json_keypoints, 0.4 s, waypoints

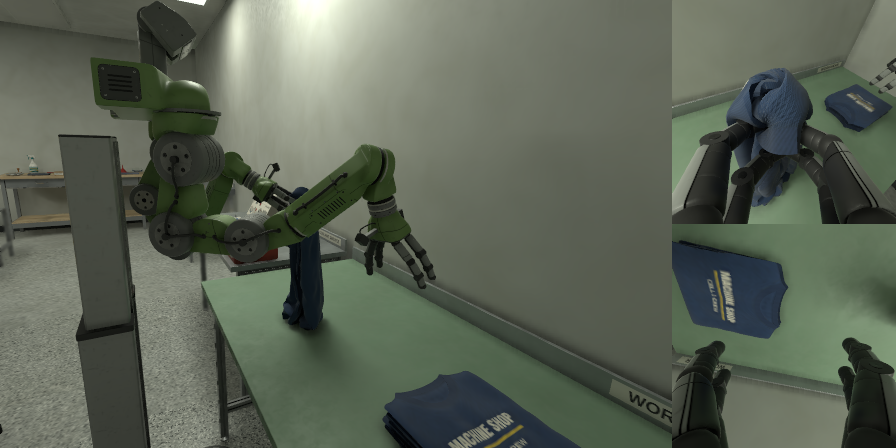R 477 -445 1159, 32 -3 -95, -22 97 -10, 126, tips 18 -74 147, 18 74 147, -18 74 147, -18 -74 147. L 411 4 1233, 72 -45 -52, -51 -86 4, 4, tips 19 0 146, 18 -20 145, -18 -1 146, -18 7 146. Base. Camera -14 -1036 1435, 47 85 -22, 88 -48 3
{"right": {"points": [437.9, -442.2, 1272.2, 492.7, -516.2, 1166.1, 460.9, -374.3, 1151.3], "thumb": [18.4, -73.9, 146.7], "index": [18.4, 73.7, 146.7], "middle": [-18.4, 73.7, 146.7], "ring": [-18.4, -73.7, 146.7]}, "left": {"points": [323.7, 58.3, 1295.3, 404.6, -6.3, 1233.4, 416.7, 14.1, 1232.6], "thumb": [18.9, -0.3, 146.2], "index": [18.4, -20.1, 144.8], "middle": [-18.4, -1.3, 146.2], "ring": [-18.4, 7.5, 146.2]}, "base": [0.0, 0.0, 0.000]}

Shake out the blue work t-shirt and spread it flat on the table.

{"right": {"points": [438.0, -419.8, 1259.3, 499.6, -487.7, 1152.8, 458.5, -348.0, 1140.3], "thumb": [18.4, -73.8, 146.7], "ring": [-18.4, -73.6, 146.7]}, "left": {"points": [364.3, 46.8, 1244.7, 442.7, -8.2, 1171.7, 451.5, 9.7, 1170.4], "thumb": [18.4, -33.6, 119.7], "index": [18.4, 26.2, 115.5], "middle": [-18.4, 42.9, 105.1], "ring": [-18.4, -37.7, 108.2]}, "base": [0.2, 0.0, 0.000]}
